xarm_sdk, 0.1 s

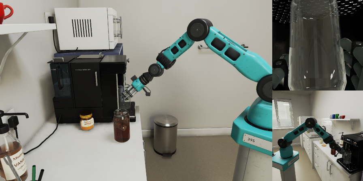R 236 -663 135, 43 -63 -65, 82 57 -1, 67, tips 0 -43 121, 19 35 123, 0 39 123, -19 39 123. Camera 971 119 533, -68 -65 -33, -69 73 -1
arm.set_servo_cartesian([235.8, -663.5, 134.7, -178.8, 49.8, 125.8])
arm.set_gripper_position(539)
arm.move_thumb(0.0, -42.7, 121.4)
arm.move_index(19.3, 34.9, 123.1)
arm.move_middle(0.0, 39.2, 123.0)
arm.move_ring(-19.3, 38.5, 123.1)

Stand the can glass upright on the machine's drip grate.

arm.set_servo_cartesian([236.1, -664.4, 133.6, -178.8, 49.9, 125.8])
arm.set_gripper_position(306)
arm.move_thumb(0.0, -31.3, 120.4)
arm.move_index(19.3, 28.9, 122.6)
arm.move_middle(0.0, 33.1, 123.0)
arm.move_ring(-19.3, 32.0, 123.1)
